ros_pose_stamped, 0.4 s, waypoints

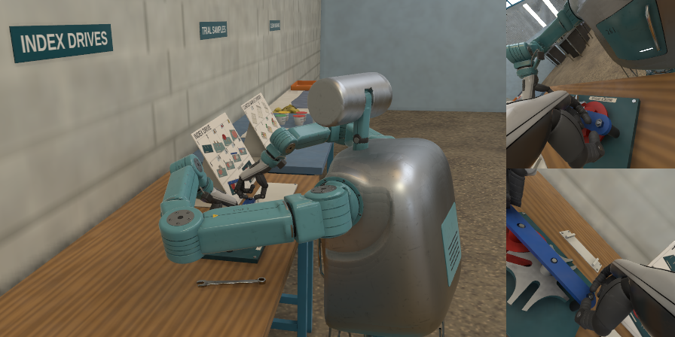R 506 -144 70, 0 0 -100, 93 38 0, 8, tips 21 31 106, 18 64 108, 7 44 74. L 449 100 71, 0 0 -100, 31 95 0, 8, tips 18 -30 107, 18 -64 108, 6 -44 74. Base. Camera -272 1158 632, 49 -82 -29, -86 -50 -2
right_pose: {position: {x: 0.5064, y: -0.1438, z: 0.0704}, orientation: {x: -0.557, y: -0.831, z: -0.001, w: 0.002}}
right_gripper: {position: 0.0081}
right_thumb: {thumb_x: 0.0208, thumb_y: 0.0306, thumb_z: 0.1059}
right_index: {index_x: 0.0178, index_y: 0.0639, index_z: 0.1077}
right_middle: {middle_x: 0.0066, middle_y: 0.0435, middle_z: 0.0743}
left_pose: {position: {x: 0.4491, y: 0.1003, z: 0.0707}, orientation: {x: 0.155, y: 0.988, z: 0.001, w: 0.001}}
left_gripper: {position: 0.0084}
left_thumb: {thumb_x: 0.0176, thumb_y: -0.0303, thumb_z: 0.1066}
left_index: {index_x: 0.0176, index_y: -0.0637, index_z: 0.1078}
left_middle: {middle_x: 0.0062, middle_y: -0.0436, middle_z: 0.0743}
base: {forward: 0.0000, left: 0.0000, turn_left: 0.000}

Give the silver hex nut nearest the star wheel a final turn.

right_pose: {position: {x: 0.5133, y: -0.1590, z: 0.0707}, orientation: {x: -0.557, y: -0.831, z: -0.001, w: 0.001}}
right_gripper: {position: 0.0085}
right_thumb: {thumb_x: 0.0179, thumb_y: 0.0305, thumb_z: 0.1064}
right_index: {index_x: 0.0174, index_y: 0.0625, index_z: 0.1076}
right_middle: {middle_x: 0.0066, middle_y: 0.0435, middle_z: 0.0744}
left_pose: {position: {x: 0.4490, y: 0.1006, z: 0.0705}, orientation: {x: 0.156, y: 0.988, z: 0.003, w: 0.000}}
left_gripper: {position: 0.0083}
left_thumb: {thumb_x: 0.0175, thumb_y: -0.0306, thumb_z: 0.1059}
left_index: {index_x: 0.0175, index_y: -0.0635, index_z: 0.1078}
left_middle: {middle_x: 0.0060, middle_y: -0.0434, middle_z: 0.0739}
base: {forward: 0.0002, left: -0.0001, turn_left: 0.000}
